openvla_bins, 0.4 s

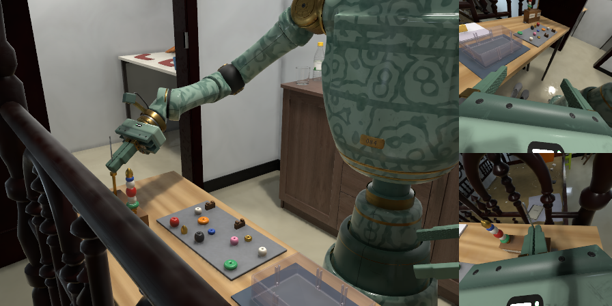R -260 28 914, -53 71 -46, -79 -22 57, 2. L 338 173 710, -84 21 50, 43 -32 85, 110. Base. Camera 497, -1 -93 -36

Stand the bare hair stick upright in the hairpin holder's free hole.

128 139 133 128 128 127 0 128 128 128 128 128 128 255 128 128 128
